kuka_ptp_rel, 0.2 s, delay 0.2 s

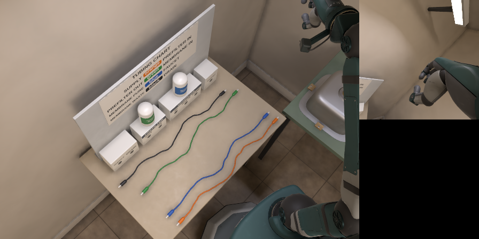R joints 31 -17 75 57 3, 423 -196 1642, 42 -21 -88, 73 -49 47, 11, tips 17 28 105, 18 64 105, 6 44 73. Torso joints 733. Camera 147 403 2287, 32 -26 -91, -62 -79 1

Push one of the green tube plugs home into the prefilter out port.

PTP_REL {A1 -2.49, A2 0.32, A3 6.27, A4 -6.16, A5 2.07}
GRIP(18.2)
